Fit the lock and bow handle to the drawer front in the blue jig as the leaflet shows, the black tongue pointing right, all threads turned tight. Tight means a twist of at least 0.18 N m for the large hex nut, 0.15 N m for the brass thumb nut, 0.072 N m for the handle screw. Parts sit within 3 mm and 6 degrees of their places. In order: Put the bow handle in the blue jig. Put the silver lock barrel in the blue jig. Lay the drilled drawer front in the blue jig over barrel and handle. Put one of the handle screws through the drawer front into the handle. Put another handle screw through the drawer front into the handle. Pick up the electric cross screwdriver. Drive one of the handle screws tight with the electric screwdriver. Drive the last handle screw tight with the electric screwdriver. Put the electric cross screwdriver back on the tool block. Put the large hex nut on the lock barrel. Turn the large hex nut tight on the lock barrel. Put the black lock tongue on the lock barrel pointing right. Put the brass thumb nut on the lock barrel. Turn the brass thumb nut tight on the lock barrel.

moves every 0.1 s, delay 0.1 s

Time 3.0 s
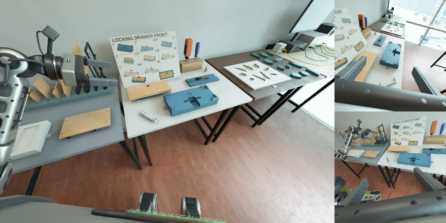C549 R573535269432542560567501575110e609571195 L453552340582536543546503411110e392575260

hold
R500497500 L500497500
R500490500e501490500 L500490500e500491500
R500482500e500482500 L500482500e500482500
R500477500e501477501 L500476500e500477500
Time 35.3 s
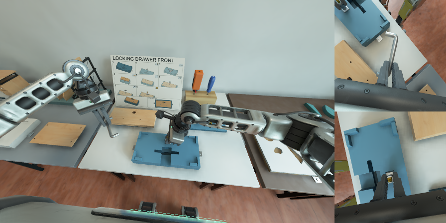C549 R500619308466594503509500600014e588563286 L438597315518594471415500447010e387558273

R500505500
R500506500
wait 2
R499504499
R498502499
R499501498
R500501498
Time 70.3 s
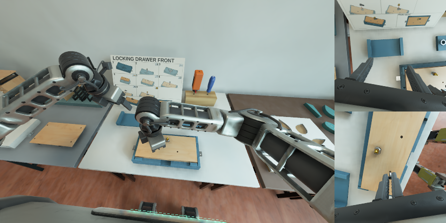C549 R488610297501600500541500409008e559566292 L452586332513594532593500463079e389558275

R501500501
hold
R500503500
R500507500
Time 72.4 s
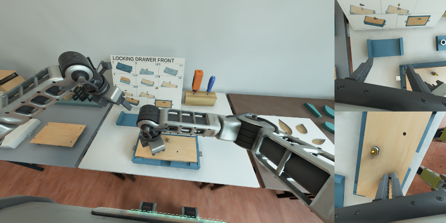C549 R488618297500600500541500409008e559569290 L451586332513594532593500463079e389558275

hold
hold
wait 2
R501483501500497500500
R506469503500493500504
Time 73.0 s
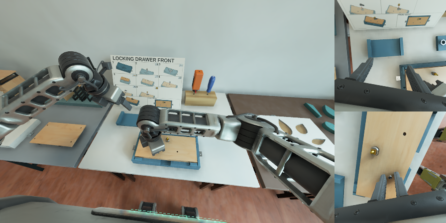C549 R488617297500600500542500409020e559569290 L451586332513594532593500463079e389558275

R521476509500487500500
R536492516500482500500
R543499519499480500500
R543500519499481500500
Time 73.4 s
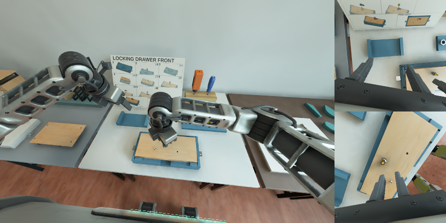C549 R499609302500600500560500420024e567564293 L451586332513594532593500463079e388558275

R544500519500483500500
R546500520500483500500
R548500521500482500500
R548500521500482500500
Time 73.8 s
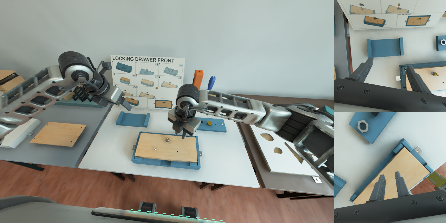C549 R518609311500600500579500438024e584559290 L451586332513594532593500463079e388558275

R547500521500483500500
R547501521500483500500
R546502521500482500500
R546504520500482499500e522488487
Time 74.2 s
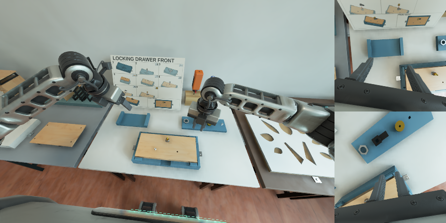C549 R538609320500600499592500460024e599554284 L451586332513594532593500463079e389558275

R545507520501482500500e520489487
R546510520500481500500
R546513520500480500500
R545515520500479500500
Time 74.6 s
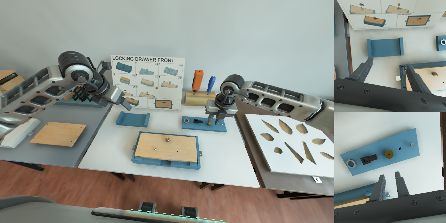C549 R560613330500600499600500490024e608549277 L451586332513594532593500463079e389557275

R545516520500479500500
R542515519501481500500
R526510511501488500500
R509504503
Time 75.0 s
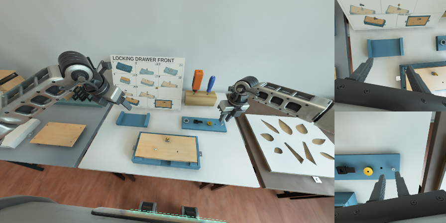C549 R576619337499600500599501515024e610549275 L451586332513594532593500463079e388557275

hold
R499500500500500499500
hold
R500501500500500500494
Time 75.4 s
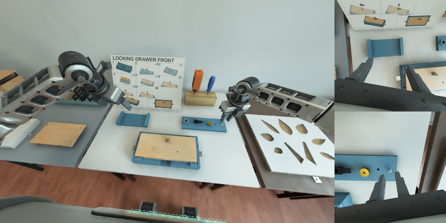C549 R577620337500600500599500516024e610549275 L451586332513594532593500463079e389557275

R500506500
R500512501
R499516501
R499515501
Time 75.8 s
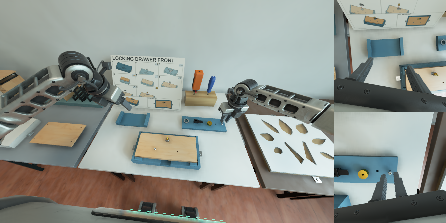C549 R577623337500600500599500516018e610551275 L451586332513594532593500463079e389557275

R500511500
R500506500
R500503500
hold
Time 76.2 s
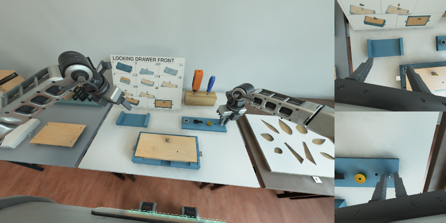C549 R576627337500600500599500516018e608553276 L451586332513594532593500463079e389557275

hold
R500500500500500500482
hold
hold
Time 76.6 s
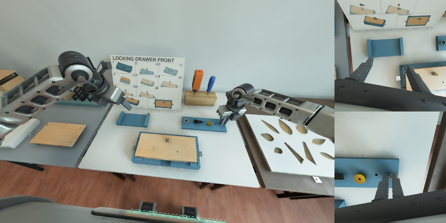C549 R576627337500600500599500516008e608553275 L451586332513594532593500463079e389557275

hold
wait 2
R499484500
R497469498
R486467491
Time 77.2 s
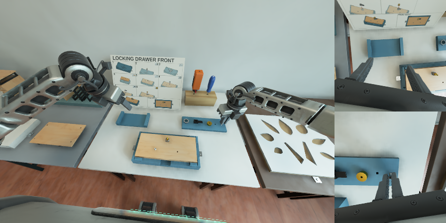C549 R576623337500600500599500516008e609552275 L451586332513594532593500463079e388558275

R473475482
R462481476
R457485472500500500500
R455490471
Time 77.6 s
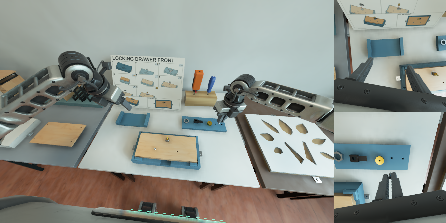C549 R564612329500600500599500516008e611548275 L451586332513594532593500463079e389557275

R456493471
R456496472
R456498472e484505514
R456500472
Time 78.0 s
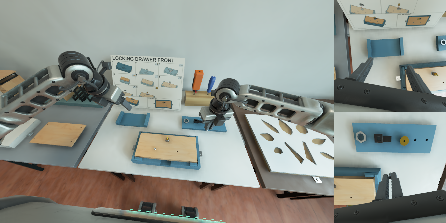C549 R545610317500600500599500516008e607550278 L451586332513594532593500463079e389557275

R456500472
R456501472
R457500472
R455500471
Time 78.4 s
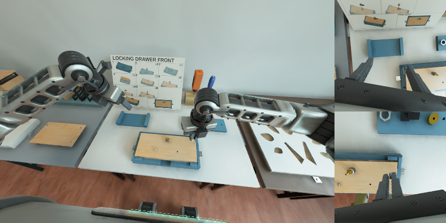C549 R526610305500600500599500516008e597554285 L451586332513594532593500463079e389557275

R456500472
R472500482
hold
R500500499
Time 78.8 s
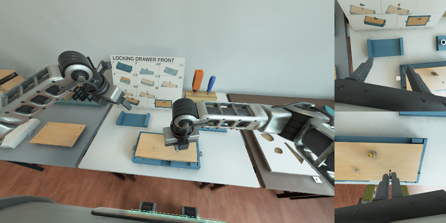C549 R512609295500600500599500516008e584558291 L451586332513594532593500463079e389557275

hold
R500501500
R500504501
R500508500
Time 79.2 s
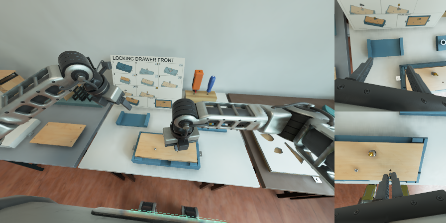C549 R512610295500600500599500516008e584558291 L451586332513594532593500463079e389557275

R500509500
R500508500
R500506500
R500504500
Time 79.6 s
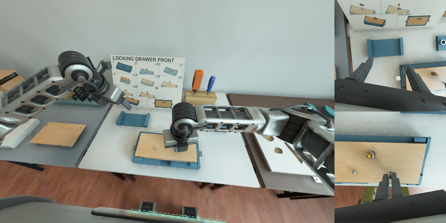C549 R512613295500600500599500516008e583560290 L451586332513594532593500463079e389557275

R500503500
R500503500
hold
R500501500
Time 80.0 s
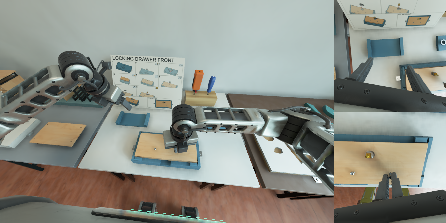C549 R512615295500600500599500516008e583560290 L451586332513594532593500463079e389557275

hold
hold
R500503500
R500505500
R500506500
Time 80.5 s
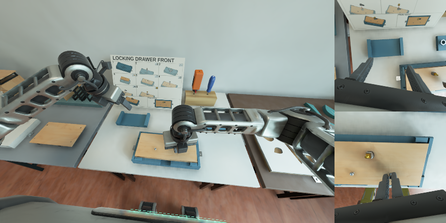C549 R512616295500600500599500516008e583561289 L451586332513594532593500463079e389557275

R500506500
hold
R500502500500500500512
hold
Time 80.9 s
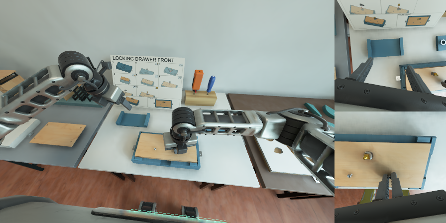C549 R511617295500600500599500516020e583562289 L451586332513594532593500463079e389557275

hold
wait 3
R504479502501500500500
R509460505502500500500
R518455510503500501500
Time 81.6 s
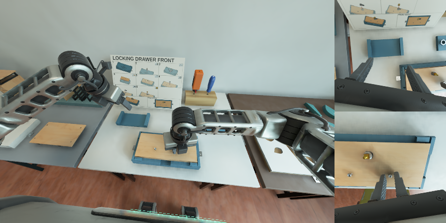C549 R513612296500600501599500516020e585558290 L451586332513594532593500463079e389557275

R526460515504499501500
R532462518505499501500
R532463518506499501500
R532463518506499501500
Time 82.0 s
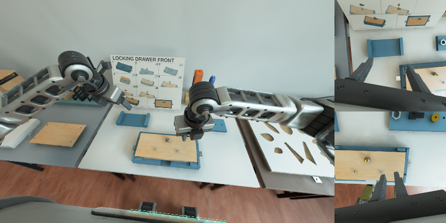C549 R522596301498600506599501517020e594550288 L451586332513594532593500463079e389557275

R531463518505500500500
R531462519505500500500
R532462519506499501500
R532463518506499501500
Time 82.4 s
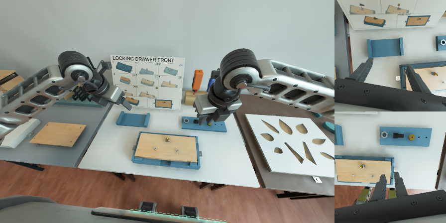C549 R536580309497599515598500518020e605541283 L451586332513594532593500463079e389557275

R532463518505499501500e521479481
R531463518505500501500
R531462518506500500500
R532463518506499500500
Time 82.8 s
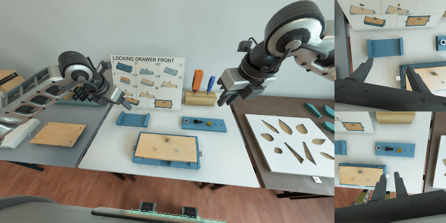C549 R549564317495597523598501519020e614532275 L451586332513594532593500463079e389558275

R532462518506499501500
R532462518505499501500
R529465517505500500500
R518479511504500500500
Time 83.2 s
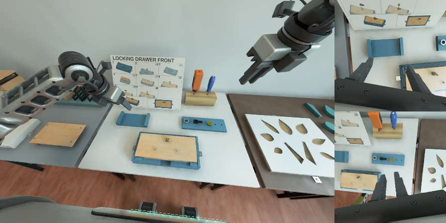C549 R563548325493595531598500520020e619527269 L451586332513594532593500463079e388558275

R506492504
hold
hold
R500501500
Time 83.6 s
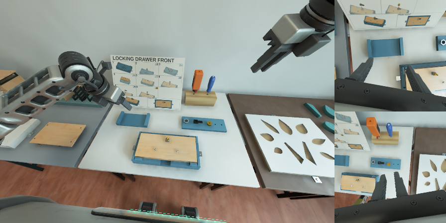C549 R568542327493594534598500520020e619525268 L451586332513594532593500463079e389558275

hold
hold
R500501500
hold
R501501500
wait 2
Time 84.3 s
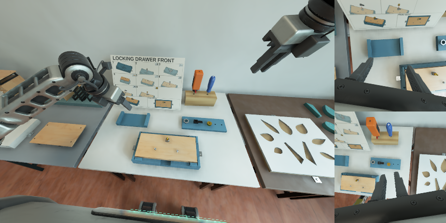C549 R568543327493594534598500520020e620526267 L451586332513594532593500463079e389558275

B504500500
B517500500
B533500500
R500502504 L500502503500500500500 B544500500
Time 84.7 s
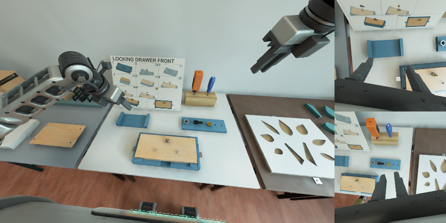C549 R568542327493594535598499520020e620526268 L451586333513594532593500463079e389558276

B546500500
B537500500
B521500500
R500499497500500500500
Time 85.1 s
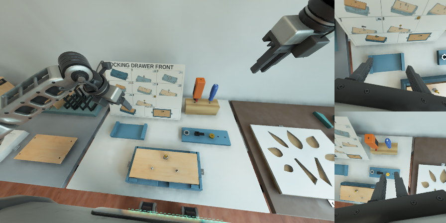C549 R568543327493594534598500520020e620526267 L451587332513594532593500463079e388557275

hold
hold
R500500501
hold
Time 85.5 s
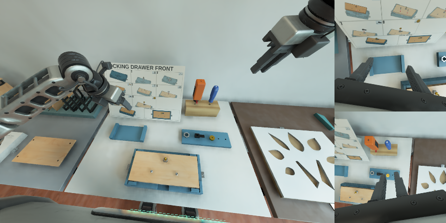C549 R568543327493594534598500520020e620526268 L451586332513594532593500463079e388558275

hold
R498501502500498499500
R491509512497488496500
R483517524495478492540
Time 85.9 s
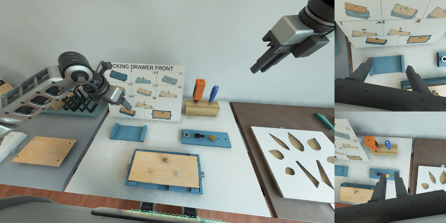C549 R568543328494594534598499521020e619526268 L451586332513594532593500463079e388557275

R479522530494473491540
R479522530494472491540
R479521529494472492510
R479521530495471492500
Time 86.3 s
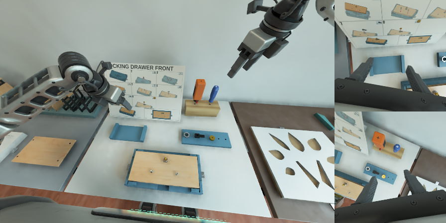C549 R560551339495597523583491555065e610527280 L451586332513594532593500463079e388557275

R479521530494471493500
R479521530494471494500
R479520530494471495500
R479520530494471496500
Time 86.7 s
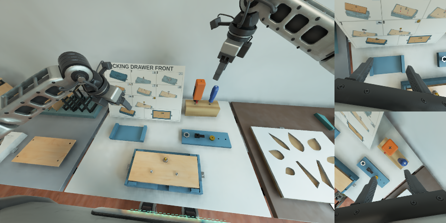C549 R549561353498599510547492588066e591527294 L451586332513594532593500463079e388558275

R479520529494471497500
R481519528494473498500
R488512518496483498500
R495504507499493499500
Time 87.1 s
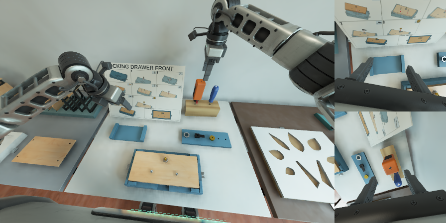C549 R542569364499600501512499599066e575527300 L451586332513594532593500463079e388558275

hold
hold
hold
hold
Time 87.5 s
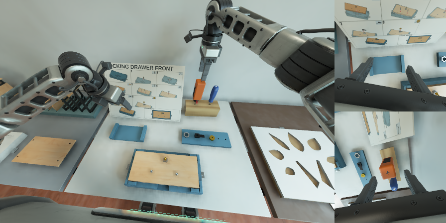C549 R541570365500600500506500600066e571526301 L451586332513594532593500463079e388558275

hold
R500499500
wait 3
R500511497500499500500
R500521495500497500488
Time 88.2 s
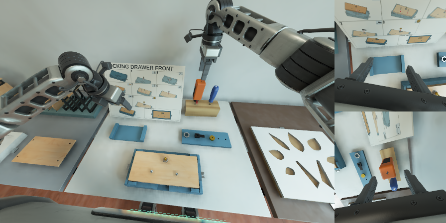C549 R541570365500600500506500600066e571526301 L451586332513594532593500463079e388557275

R501529495500497500500
R500530497
R500533499500499500500
R500534500
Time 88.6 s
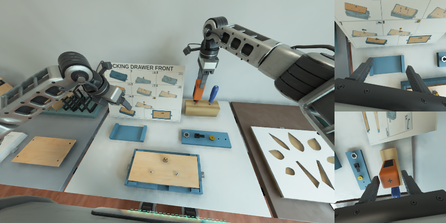C549 R541582363500600500503500600054e574532300 L451586332513594532593500463079e388557275

R501531500
R500524500
R500515500
R500508500
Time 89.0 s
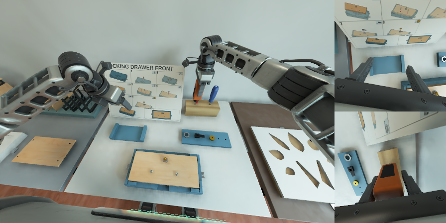C549 R541594363500600500502500600054e574538299 L451586332513594532593500463079e388557275

hold
hold
R500499500500500500460
R500499500500500500460
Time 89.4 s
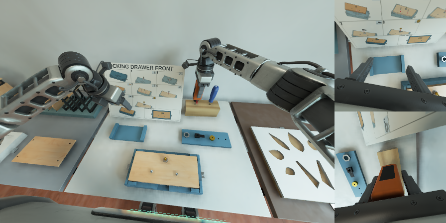C549 R541595363500600500502500600054e574539299 L451586332513594532593500463079e388557275

R500500500500500500460
R500500500500500500490
R500500500500500500490
R500500500500500500490
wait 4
R500488500
